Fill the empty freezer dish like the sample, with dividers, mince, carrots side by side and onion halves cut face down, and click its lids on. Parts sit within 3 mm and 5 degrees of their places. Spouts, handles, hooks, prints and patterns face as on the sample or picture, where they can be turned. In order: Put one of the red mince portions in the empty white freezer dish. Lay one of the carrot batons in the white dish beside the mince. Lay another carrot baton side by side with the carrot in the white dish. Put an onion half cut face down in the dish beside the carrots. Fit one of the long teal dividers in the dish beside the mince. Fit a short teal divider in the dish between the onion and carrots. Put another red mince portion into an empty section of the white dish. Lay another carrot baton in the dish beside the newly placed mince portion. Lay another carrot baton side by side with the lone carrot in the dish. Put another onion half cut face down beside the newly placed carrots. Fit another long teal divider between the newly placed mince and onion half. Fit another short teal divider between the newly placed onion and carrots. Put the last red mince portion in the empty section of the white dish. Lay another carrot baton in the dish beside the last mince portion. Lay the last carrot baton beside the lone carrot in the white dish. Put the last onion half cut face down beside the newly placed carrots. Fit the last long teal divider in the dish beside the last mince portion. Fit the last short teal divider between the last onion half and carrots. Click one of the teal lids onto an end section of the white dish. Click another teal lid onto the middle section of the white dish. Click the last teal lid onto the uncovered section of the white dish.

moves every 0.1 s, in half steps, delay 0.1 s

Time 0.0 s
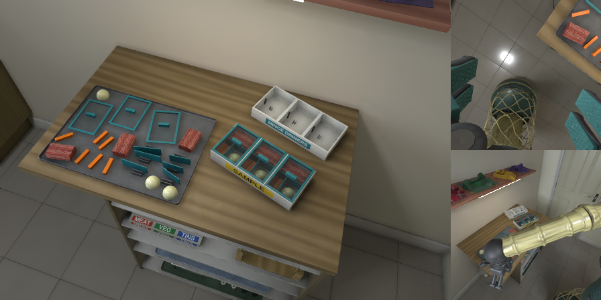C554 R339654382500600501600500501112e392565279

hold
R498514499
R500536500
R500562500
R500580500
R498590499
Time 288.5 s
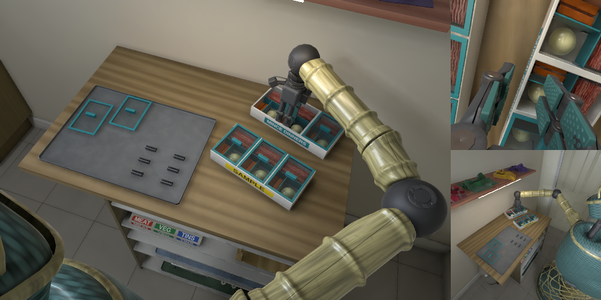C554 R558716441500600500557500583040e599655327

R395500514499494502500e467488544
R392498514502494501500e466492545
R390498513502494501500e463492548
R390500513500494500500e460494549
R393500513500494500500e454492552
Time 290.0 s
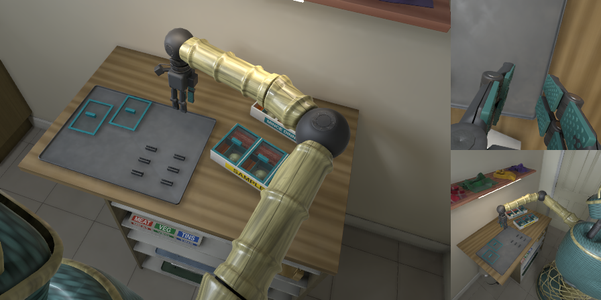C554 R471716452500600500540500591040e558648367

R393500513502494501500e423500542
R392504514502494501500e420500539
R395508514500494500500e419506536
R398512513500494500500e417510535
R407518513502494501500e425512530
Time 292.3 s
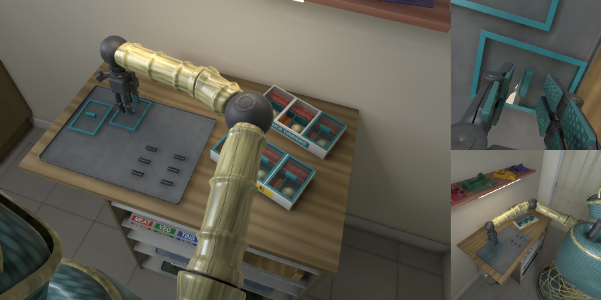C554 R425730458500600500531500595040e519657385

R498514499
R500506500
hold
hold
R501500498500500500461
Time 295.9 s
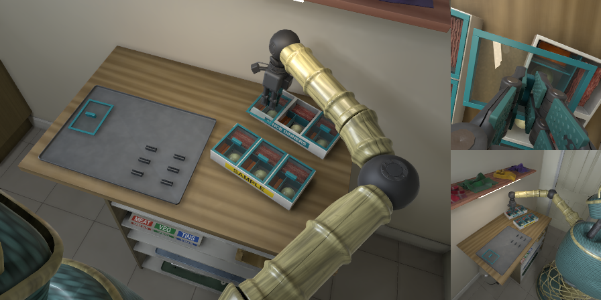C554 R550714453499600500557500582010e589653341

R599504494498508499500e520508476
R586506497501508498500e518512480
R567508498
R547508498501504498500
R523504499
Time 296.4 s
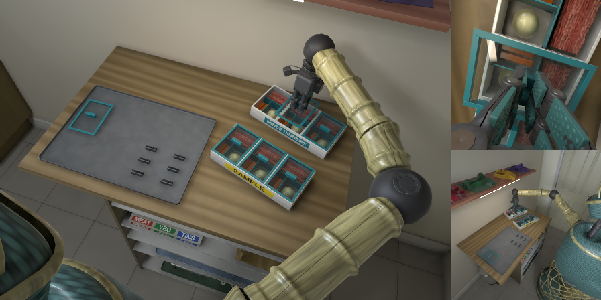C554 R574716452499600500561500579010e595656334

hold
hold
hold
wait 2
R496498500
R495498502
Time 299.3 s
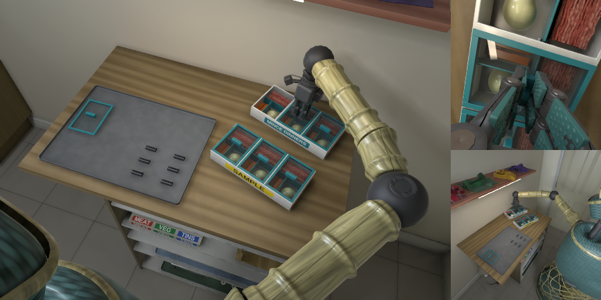C554 R576725452500600501562499578010e595659334

R497522501
R497512501
R497500501
R497494501
R497492501
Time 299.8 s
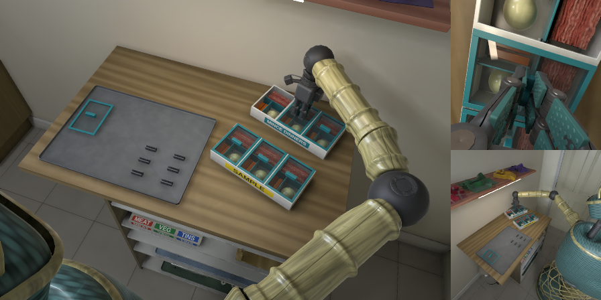C554 R576725452500600501562500578010e595659334

R498490499
Re501502498
hold
hold
R498494499
R498498499500500500514
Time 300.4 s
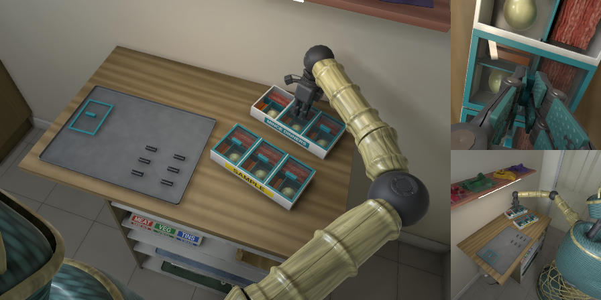C554 R576725452500600500562500578010e595659334

hold
hold
hold
hold
hold
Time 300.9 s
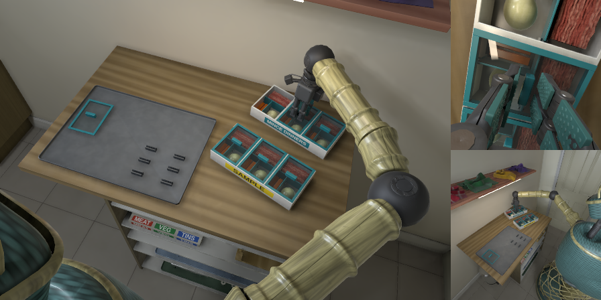C554 R576725452500600500562500578024e595659334

R498480499
R493460501
R462456500500498500500e493486508
R426470498500496500515e490488510
R400482500500496500500e483486518
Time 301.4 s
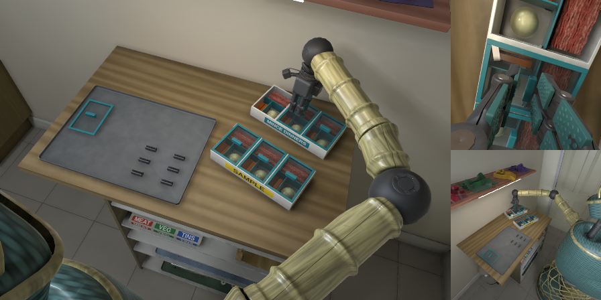C554 R571718452500600500561500579025e595656334

R388488501498494499500e477486526
R385492499498492499500e475490530
R382496500499492502500e473494533
R385500499499494502500e470492534
R385500499499494502500e467490537
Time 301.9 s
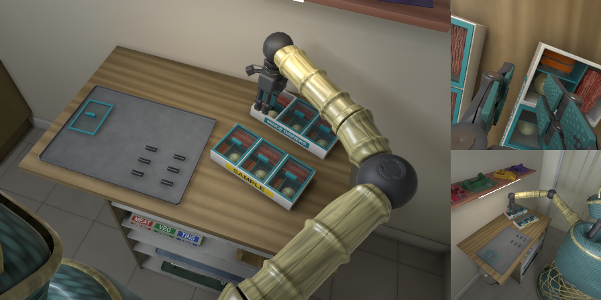C554 R541715452500600500557500582040e589653341

R385500499500494500500e464492537
R385498499500492500500e460492540
R385498499499492502500e457494542
R384498501499494502500e451492544
R385500499500494500500e448492545
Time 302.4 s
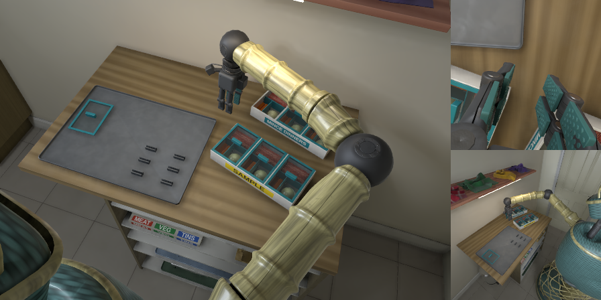C554 R510715452500600500551500586040e578651352

R382500500500492500500e443492546
R385500499500492500500e442492544
R386500500502494501500e440496543
R386498500501494503500e439496542
R386500500499492502500e431496544
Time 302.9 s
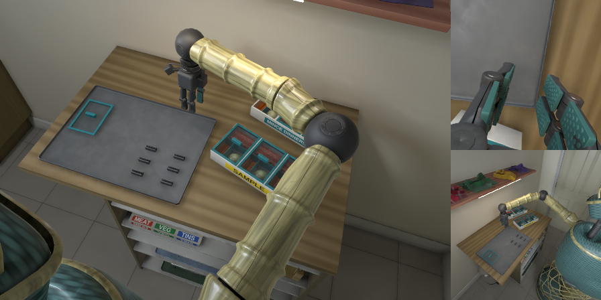C554 R478715452500600500546500589040e562649364

R385500499500492500500e427496542
R385500499500494500500e425500541
R385498499500494500500e422500540
R386500500500492500500e419498536
R385502499502492501500e416500534
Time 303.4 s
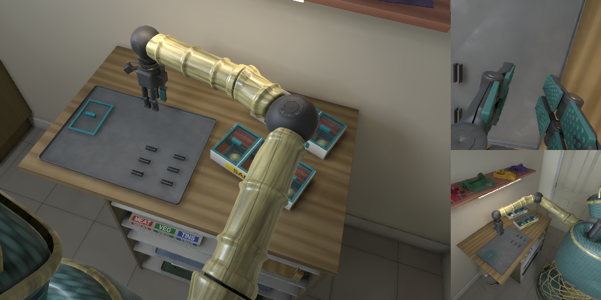C554 R447715452500600500540500592040e542648375

R385500499502494501500e415502531
R385500499500494500500e412504528
R385502499500492500500e406506526
R386506500502492501500e405508524
R388510501502494501500e405510519
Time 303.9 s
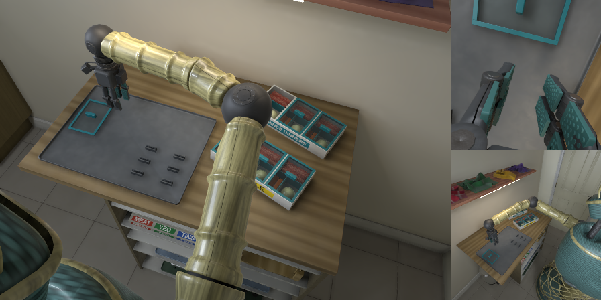C554 R416716452501600499533500594040e517648384

R400516500502494501500e412514516
R412522498500494500500e425516509
R436524500499494502500e444516506
R457522500e463518505
R479514500502498501500
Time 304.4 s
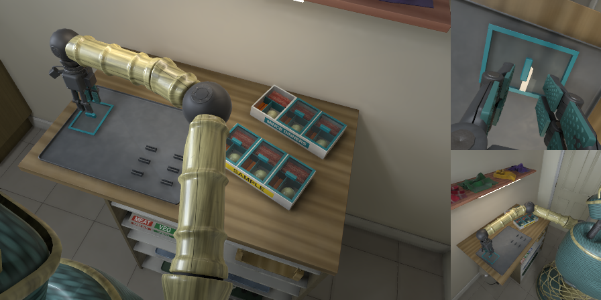C554 R393721452500600499528501596040e495652387

R491504500
hold
hold
R503500499
hold
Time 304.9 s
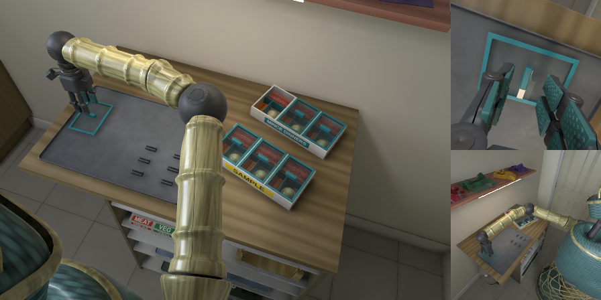C554 R391722452500600500527500596040e492653388

R502506501
R502520501
R502534501500502500500
R500542500e500524504
R498538499e500526504
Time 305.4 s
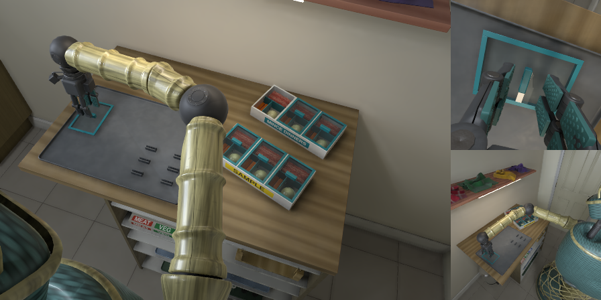C554 R392727452500600500528500596040e492655388

R498532499
R500522500
R501514498
hold
R500502500
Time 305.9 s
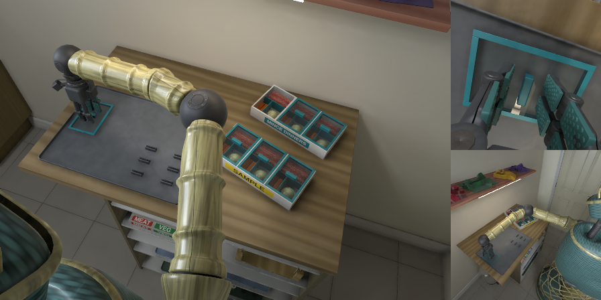C554 R392734452500600500528500596040e492659389

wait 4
R501500498
hold
hold
hold
R501502498500500500461
hold
hold
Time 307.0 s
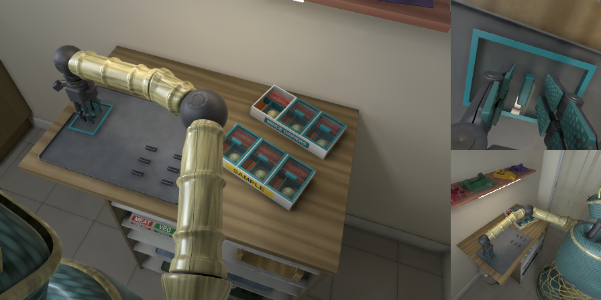C554 R392734452500600500528500596035e493659389

hold
hold
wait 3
R500478500
R502456501e505478496
R517434502e516472495
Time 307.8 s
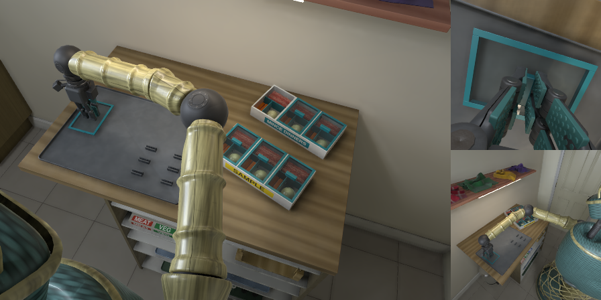C554 R392733451500600500528500596010e493658389

R537428504500502500500e532464492
R567434507500506500500e559462488
R593450509500508500500e577472487
R608466511498506499500e589480482
R610480512498506499500e585488482
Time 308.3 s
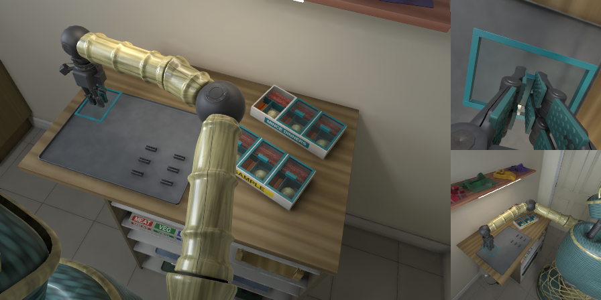C554 R405716453500600501532499595010e505650386

R610488512498508499500e587492479
R612494511500508500500e585492478
R615498510500508500500e587498474
R615500510498508499500e581502473
R612500511498508499500e576504473
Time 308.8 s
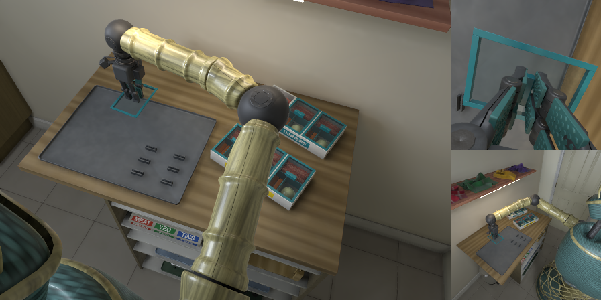C554 R436713456500600501538500593010e529647380

R611500513500508500500e575504470
R610500512500506500500e569502469
R612500511500506500500e565502469
R612498511500508500500e564502466
R612500511501508498500e562506465
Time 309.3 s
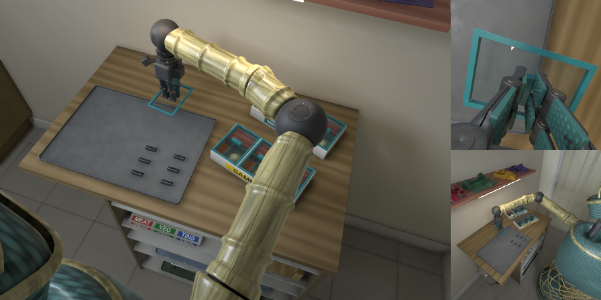C554 R466713459499600500544500590010e549648372

R611500510499508497500e554504468
R611500510498508499500e552506467
R611498513500508500500e550506466
R614498512501506498500e548506467
R612498511501506498500e545508467
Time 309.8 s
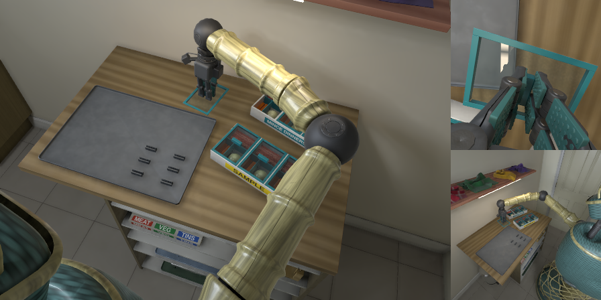C554 R497714462499600500551501586010e564650363

R611500510500508500500e540510472
R610500512500508500500e535508473
R612502511501508498500e532506474
R611502510501508498500e528508477
R610502512500508500500e525508479
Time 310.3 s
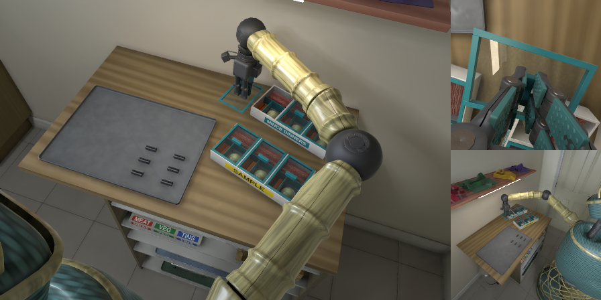C554 R527714465499600500556501583010e575652355

R599504510500506500500e519512485
R587506508501506498500
R567508507501506498500
R547506505501504498500
R524504502
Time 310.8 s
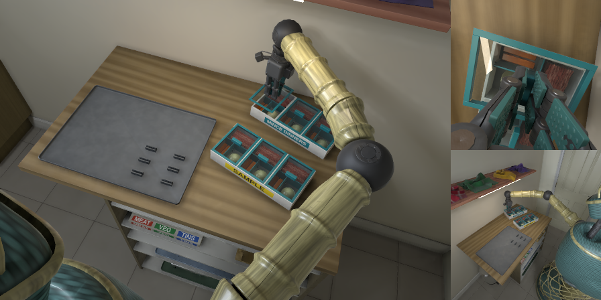C554 R553715468499600500561501579010e580655351

hold
hold
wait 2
R497500501
hold
R497498501
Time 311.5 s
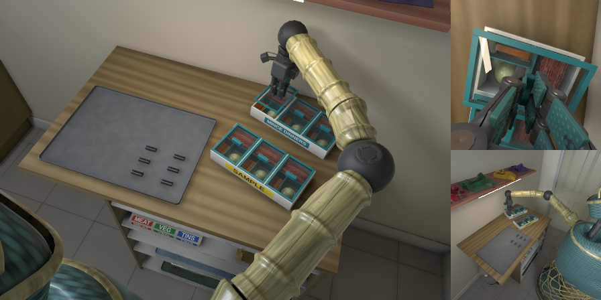C554 R556716468500600500562500579010e580655351

hold
hold
hold
R497516501
R497534501e503522504
R497540501
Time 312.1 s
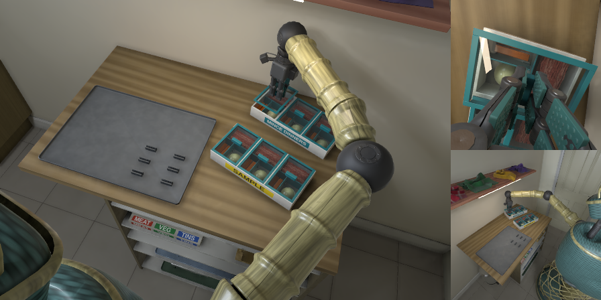C554 R555718468500600500562500579010e580655351

R500534500
R499520497
R498508499
R498504499
hold
